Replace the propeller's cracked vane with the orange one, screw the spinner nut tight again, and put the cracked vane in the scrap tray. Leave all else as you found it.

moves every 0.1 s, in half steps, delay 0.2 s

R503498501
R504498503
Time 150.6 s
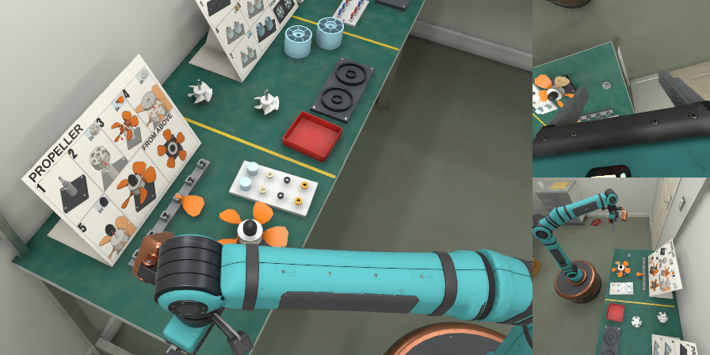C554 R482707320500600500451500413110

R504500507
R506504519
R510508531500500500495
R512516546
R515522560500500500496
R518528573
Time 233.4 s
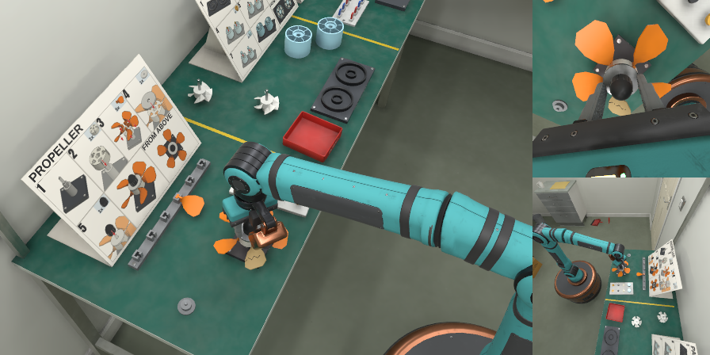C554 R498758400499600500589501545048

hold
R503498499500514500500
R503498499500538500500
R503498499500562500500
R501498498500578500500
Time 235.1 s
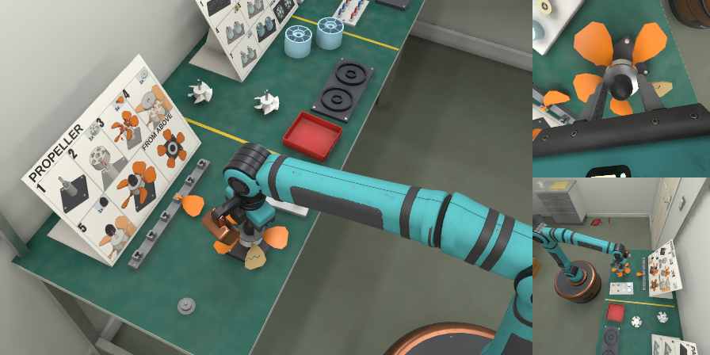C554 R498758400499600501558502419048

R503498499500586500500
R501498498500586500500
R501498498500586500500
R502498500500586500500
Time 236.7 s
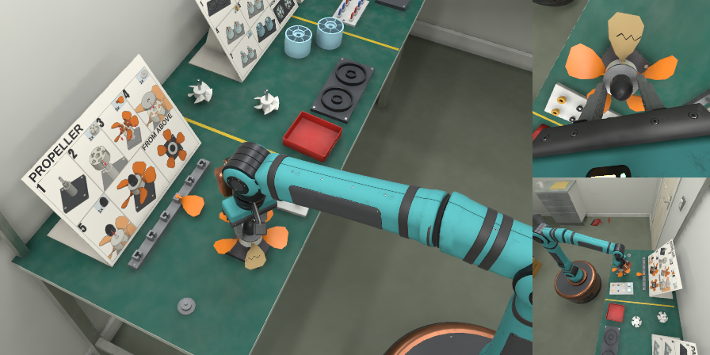C554 R498758400500600501412501453048

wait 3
R503498499500500500495
hold
R503498499500500500495
hold
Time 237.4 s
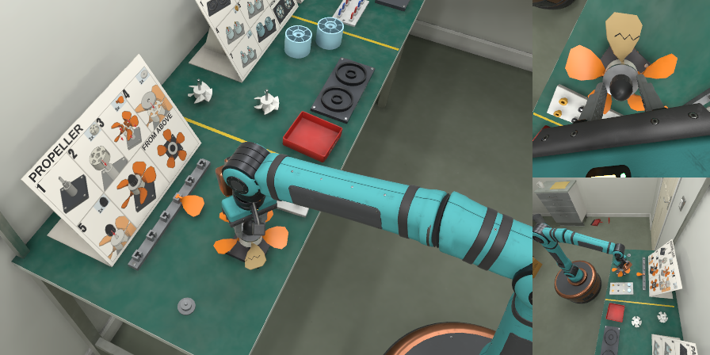C554 R498758400500600501411501455043

R501498498500500500495
hold
R501498498500500500495
hold
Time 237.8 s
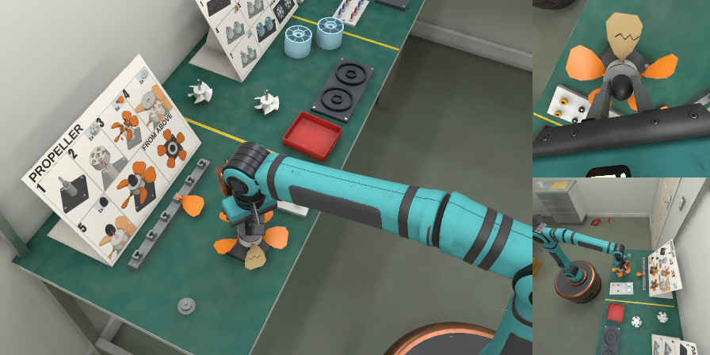C554 R499758400501600501411501455033

hold
hold
R502496501500500500495
hold
hold
hold
R503496499
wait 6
R501496498
hold
hold
hold
hold
R503496499500482500500
R503496499500450500500
R503496499500420500500
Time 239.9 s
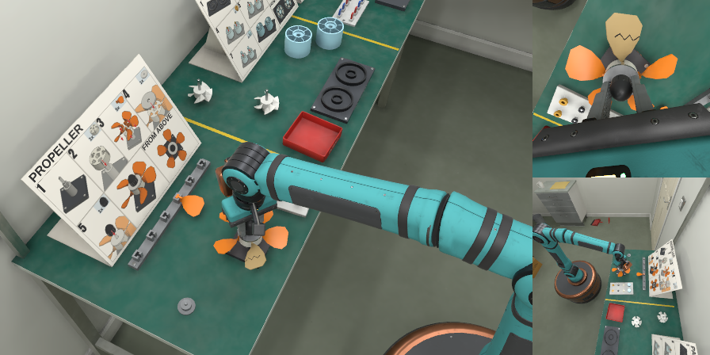C554 R498758400501600501411501454031

R503496499500400500500
R501496498500392500500
R501496499500390500500
R502496499500388500500
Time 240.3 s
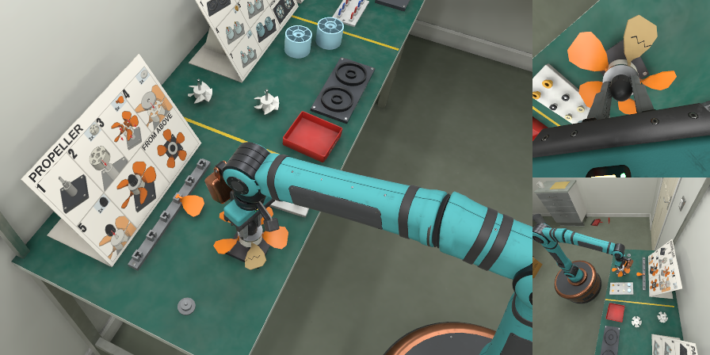C554 R499758400500600501436501423031

R502496499500388500500
R502496499500388500500
R502496500502390500500
R502496500502390500500
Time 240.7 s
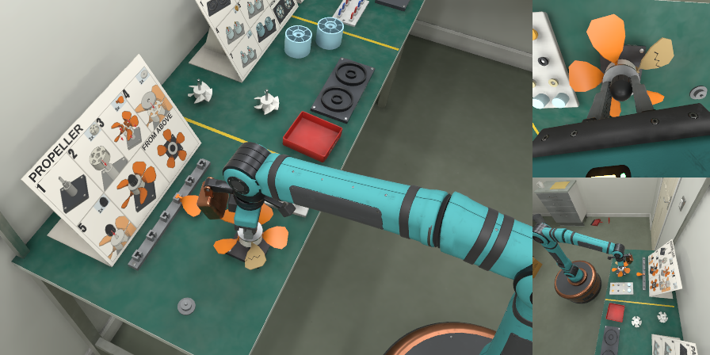C554 R499758400500600501490501400031

R502496500502390500500
R500496500502388501500
R500496500503388499500
R500496500503388499500
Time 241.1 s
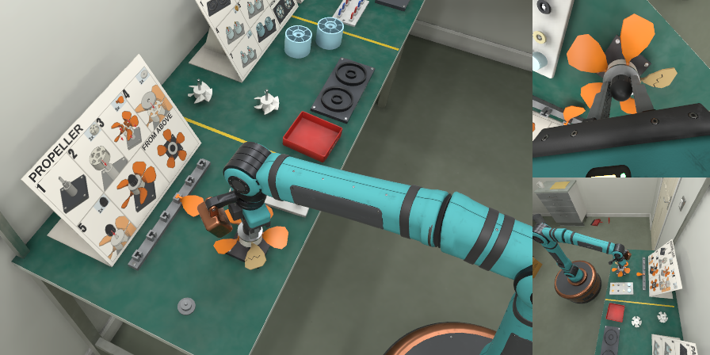C554 R499758400499600501547501412031

R501496498503388500500
R502496499500388500500
R502496499500390500500
R502496499500390500500
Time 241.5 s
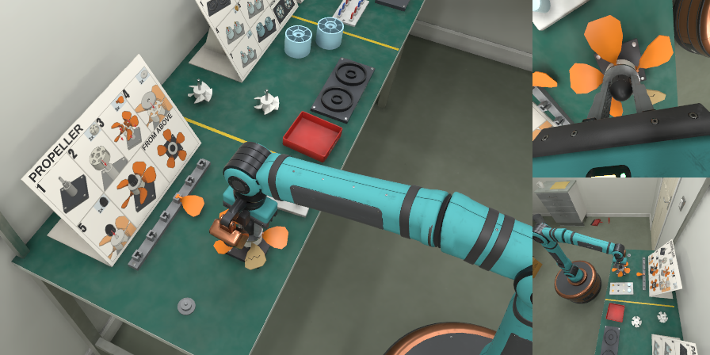C554 R498758400499600501592501461031

R502496500502390500500
R500496500502388500500
R500496500502406500500
R500496498500438500500
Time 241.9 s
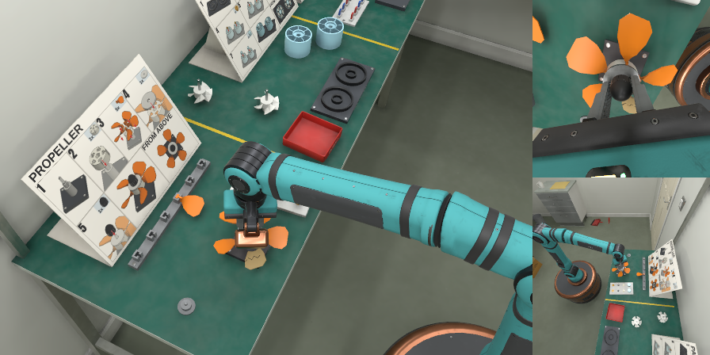C554 R498758400499600500599501512031

hold
hold
hold
hold
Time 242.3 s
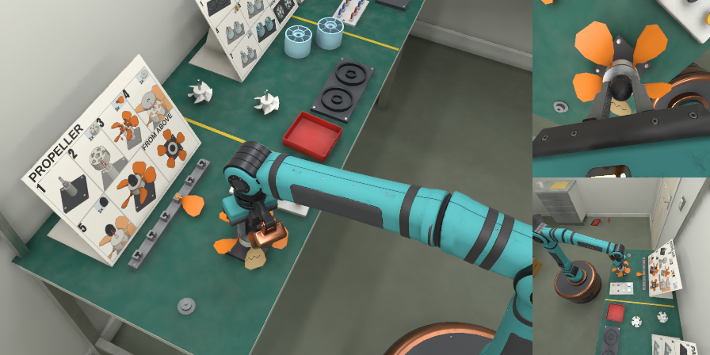C554 R498758400499600500589501545031

hold
hold
hold
hold
hold
R501494498
R501492498
hold
R501498498
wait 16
R501498498500500500517
hold
hold
hold
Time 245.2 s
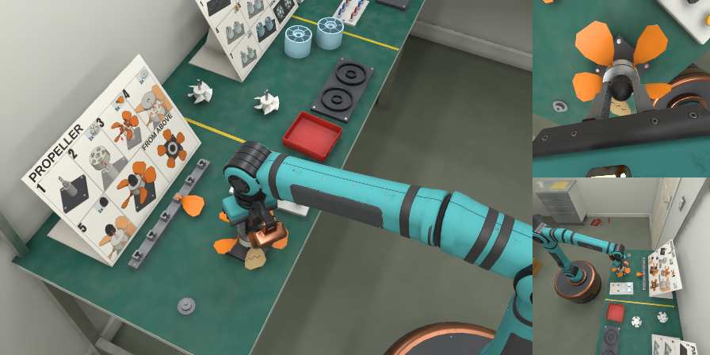C554 R498758400499600500589501545041

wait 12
R503496499
hold
hold
R500496500
hold
hold
hold
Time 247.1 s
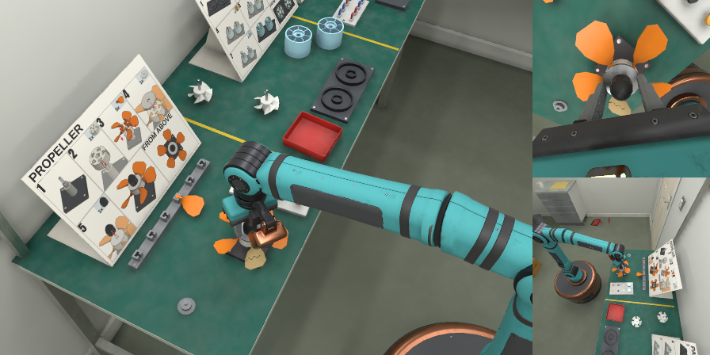C554 R498758400499600500589501545048

hold
R503498499500514500500
R503498499500538500500
R503498499500562500500
R503498499500578500500
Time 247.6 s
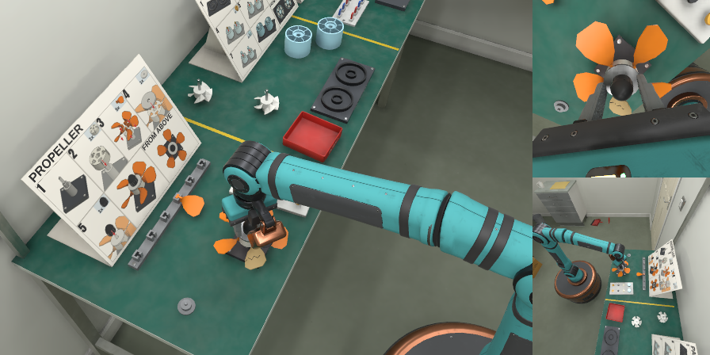C554 R498758400499600500590501543048

R503498499499584502500
R502498498500586502500
R502498498500586502500
R502498498500586500500
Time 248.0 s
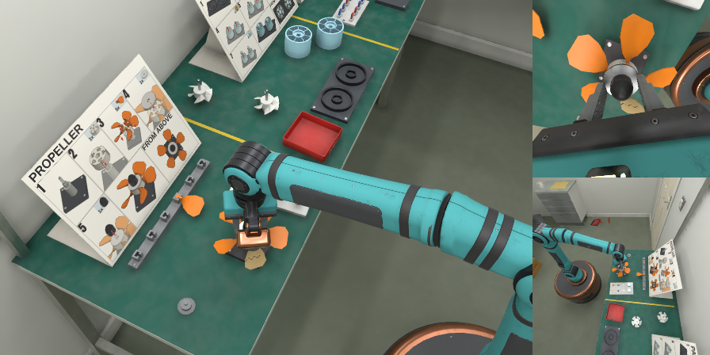C554 R498758400499600500600501504048

R502498498500586500500
R501498498500586500500
R502496499501586502500
R500496500501586502500
